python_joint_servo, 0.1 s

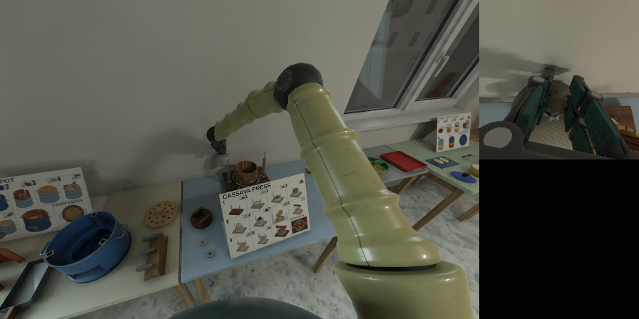R joints 118 2 30 77 90 36 89, 1005 -22 218, 61 -12 -78, -17 -99 2, 24. Torso joints 656. Base. Camera 137 -13 779, 79 -11 -60, -14 -99 0
arm.servo_j([2.060, 0.033, 0.528, 1.348, 1.569, 0.635, 1.546])
arm.gripper.move(0.024)
torso.move(0.656)
base.move(0.000, 0.000, 0.000)

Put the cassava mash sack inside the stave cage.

arm.servo_j([2.113, 0.052, 0.489, 1.421, 1.484, 0.607, 1.660])
arm.gripper.move(0.000)
base.move(0.000, 0.000, 0.001)
